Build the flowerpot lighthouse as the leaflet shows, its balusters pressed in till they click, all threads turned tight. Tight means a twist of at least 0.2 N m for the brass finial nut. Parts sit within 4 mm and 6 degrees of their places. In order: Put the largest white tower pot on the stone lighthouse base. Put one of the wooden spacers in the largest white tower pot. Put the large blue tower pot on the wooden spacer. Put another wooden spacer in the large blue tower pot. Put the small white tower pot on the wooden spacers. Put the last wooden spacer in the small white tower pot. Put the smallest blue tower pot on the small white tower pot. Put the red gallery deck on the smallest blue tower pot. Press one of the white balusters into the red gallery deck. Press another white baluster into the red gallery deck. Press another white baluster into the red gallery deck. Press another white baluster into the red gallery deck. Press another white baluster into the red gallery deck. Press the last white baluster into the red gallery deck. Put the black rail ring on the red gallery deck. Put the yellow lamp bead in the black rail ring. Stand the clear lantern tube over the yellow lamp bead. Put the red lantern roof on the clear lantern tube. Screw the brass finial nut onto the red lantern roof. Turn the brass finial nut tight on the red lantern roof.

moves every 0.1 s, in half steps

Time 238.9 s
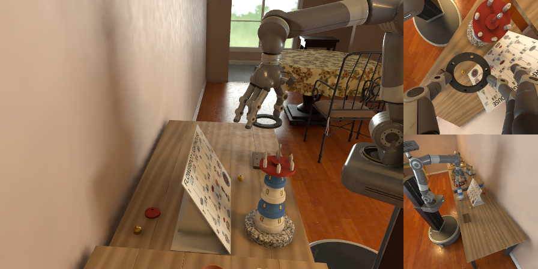C525 R550594483500600501417500444080t500444676i530595676m500548678r470595676e648516494

R516470405500466500500
R518482401500466500500
R520496400499466498500
R520510404499466498500
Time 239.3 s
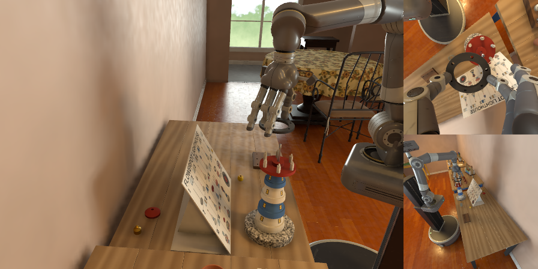C525 R555589462500600501435501424080t500444676i530595676m500548678r470595676e648516492

R514532429500474500500
R509552460498486501500
R504560486
R502554499
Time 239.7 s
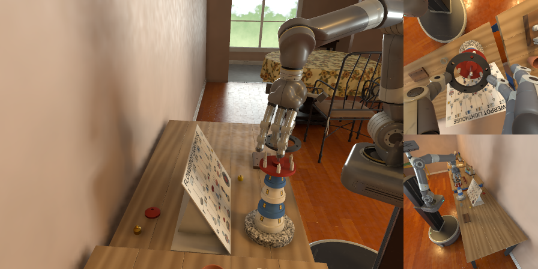C525 R557598451500600501446501416080t500444676i530595676m500548678r470595676e646517491

R501542502
R500530500500500500500
R501518502
hold
